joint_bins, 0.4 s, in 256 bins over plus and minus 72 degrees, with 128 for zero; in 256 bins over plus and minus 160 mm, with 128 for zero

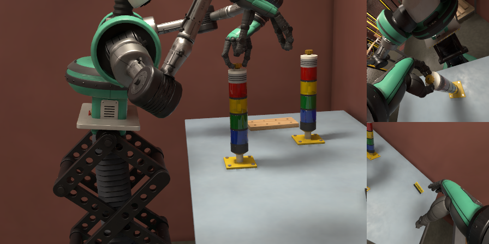R joints 30 73 29 120 82 -110 22, 379 -400 426, 0 1 -100, 100 0 0, 96, tips 15 -12 123, 21 106 124, 4 106 125, -13 107 122, -28 104 102. L joints 105 2 -80 65 131 -109 -95, 395 -80 336, -1 0 -100, 98 18 -1, 29, tips 15 -26 124, 24 -70 125, 6 -70 125, -10 -42 56, -22 -42 51. Torso joints 236. Base. Camera 32 -1574 580, 11 96 -27, 99 -13 -6

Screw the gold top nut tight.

128 127 128 128 128 128 128 255 128 128 128 128 128 128 128 128 128 128 128 128 128 128 128 131 160 124 170 122 183 201 87 128 130 128 128 127 128 128 127 128 128 129 133 128 130 132 128 128 128 128
